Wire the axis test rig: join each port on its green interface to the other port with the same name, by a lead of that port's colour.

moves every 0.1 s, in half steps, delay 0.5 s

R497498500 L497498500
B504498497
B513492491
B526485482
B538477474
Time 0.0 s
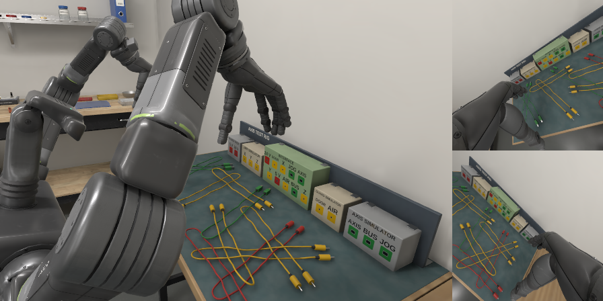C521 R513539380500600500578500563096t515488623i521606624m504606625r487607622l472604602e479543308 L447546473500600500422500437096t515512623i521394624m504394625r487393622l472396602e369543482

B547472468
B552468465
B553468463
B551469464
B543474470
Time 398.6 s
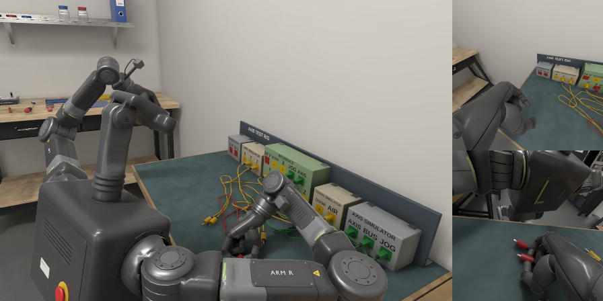C521 R515634401503593463400500492001t518536605i518559607m507544566r490540558l479540553e562602353 L440565508546588487475499403014t515474625i515433625m506457574r490460566l479461560e355578493

R498434499r499502499
R498454499
R500476497
hold
hold
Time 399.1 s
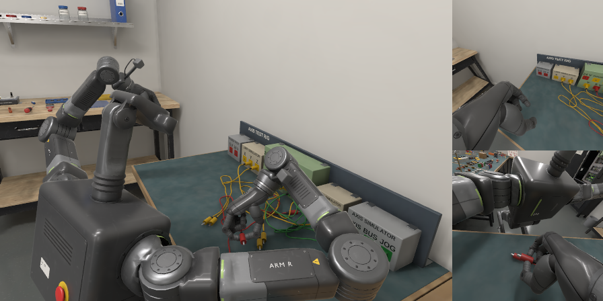C521 R515617401503593463400501493001t518536605i518559607m507545563r490541557l478541551e562594354 L440565508546588487475499403014t515474625i515433625m506457574r490460566l479461560e355578493

R500500497
hold
hold
B500502499
B501507497
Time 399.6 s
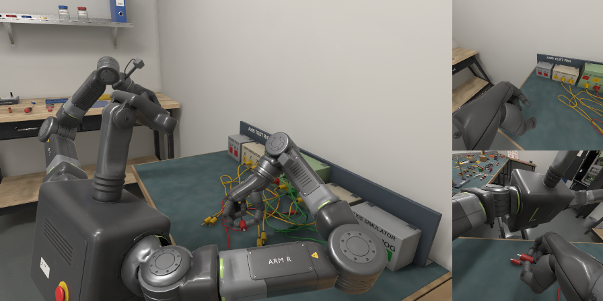C521 R515608401503593463400501493001t518536605i518559607m507545563r490543556l478542551e561590356 L440565508546588487475499403014t515474625i515433625m506457574r490460566l479461560e355578493

B501514493
B502521489
B503528486
B504536482
B505542479
B506549475
B507554473
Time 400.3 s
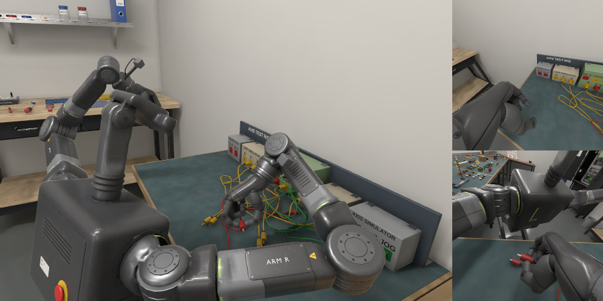C521 R514608401503593463400500493001t518536605i518559607m507545563r490543556l478542551e559590357 L440565509546588487474500404014t515474625i515433625m506457574r490460566l479461560e354578495

B507559470
B508563468
B508567466
B509570464
B509573463
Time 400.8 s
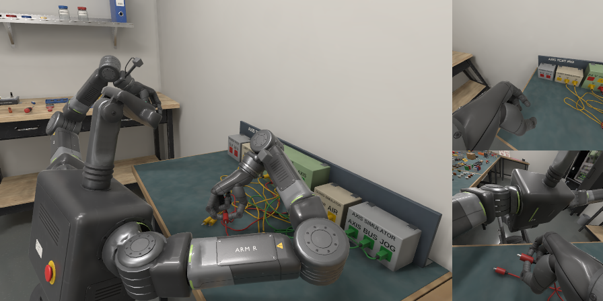C521 R503608410500593463400500500001t518536605i518559607m507545563r490543556l478542551e545590362 L436565522545588484467499405014t515474625i515433625m506457574r490460566l479461560e350578514

B510574462
B510574462
B510575462
B509573463
B509571464
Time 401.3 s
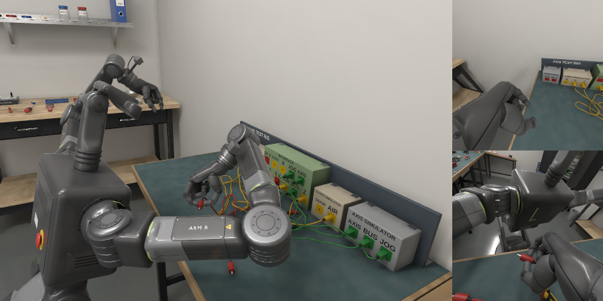C521 R487608424497593463401501510001t518536605i518559607m507545563r490543556l478542551e522590373 L432565543543588479458499409014t515474625i515433625m506457574r490460566l479461560e346578547

B509570464
B509568465
B508563468
B507559470
B506553472
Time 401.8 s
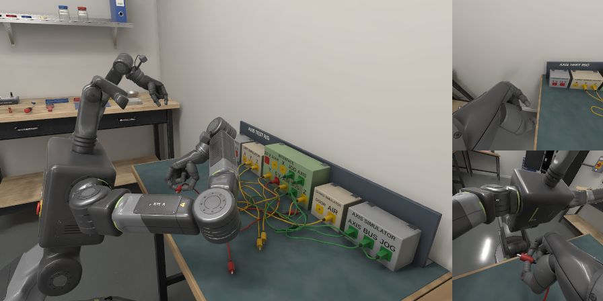C521 R467608447491593463403501525001t518536605i518559607m507545563r490543556l478542551e497590390 L431565573540588473445499417014t515474625i515433625m506457574r490460566l479461560e345578585

B506549475
B505543478
B504537482
B503529485
B502522488
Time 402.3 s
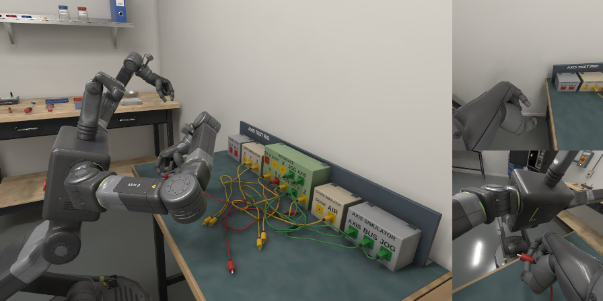C521 R454608467487593465407501536001t518536605i518559607m507545563r490543556l478542551e477590407 L433565597536588468435499424014t515474625i515433625m506457574r490460566l479461560e350578619

B501514492
B501508496
hold
hold
hold
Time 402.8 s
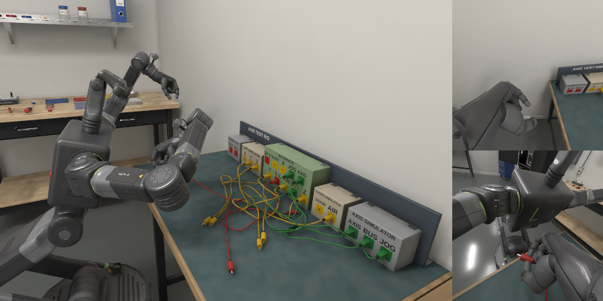C521 R447608481484593466410501543001t518536605i518559607m507545563r490543556l478542551e465590419 L436565611534588466430499429014t515474625i515433625m506457574r490460566l479461560e355578640

hold
R519498505500514500500
R541498509500532500500
R563498513500552500500
R569498515500564500500
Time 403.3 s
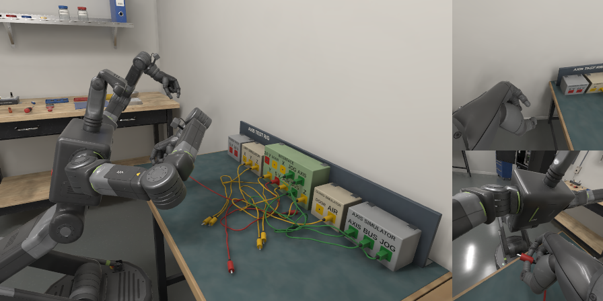C521 R446608483484593466410501545001t518536605i518559607m507545563r490543556l478542551e463590421 L437565614533588465429499430014t515474625i515433625m506457574r490460566l479461560e356578644

R567498514501572498500e480496467
R561498512501574498500
R557496511501574498500
R554498512501572498500
R553498510501572498500
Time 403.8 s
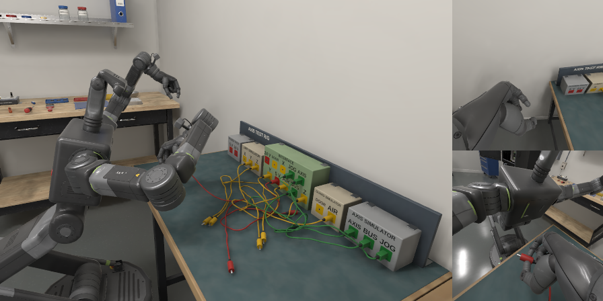C521 R453608485478593470420500560001t518536605i518559607m507545563r490543556l478542551e462591420 L436565614533588465429499430014t515474625i515433625m506457574r490460566l479461560e356578644

R551498509501574498500
R547498508501574498500e471496465
R544498509501572498500e470492467
R544496509501572498500
R541496509500572500500
